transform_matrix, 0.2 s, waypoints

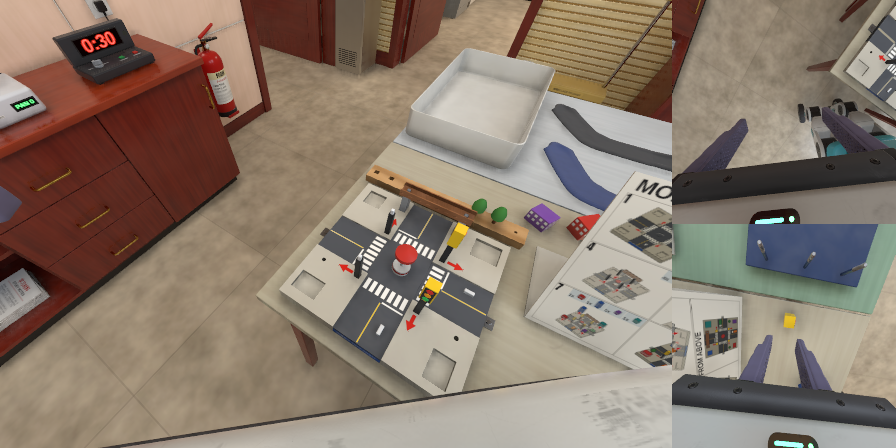R -16 -619 885, -1 -1 -100, -77 63 0, 40. L 340 334 1163, 0 0 -100, 0 -100 0, 128. Base. Camera 143 -9 1346, 60 -8 -80, -13 -99 0
right matrix: -0.634 -0.773 -0.009 -0.016 -0.773 0.634 -0.007 -0.619 0.012 0.002 -1.000 0.885; gripper: 0.040
left matrix: 1.000 0.002 0.001 0.340 0.002 -1.000 -0.001 0.334 0.001 0.001 -1.000 1.163; gripper: 0.128
base: 0.000 0.000 0.000

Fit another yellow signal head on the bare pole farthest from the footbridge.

right matrix: -0.630 -0.777 -0.010 -0.036 -0.777 0.630 -0.008 -0.635 0.013 0.003 -1.000 0.875
left matrix: 1.000 0.002 0.000 0.341 0.002 -1.000 0.000 0.334 0.000 0.000 -1.000 1.163
base: -0.001 0.000 0.000
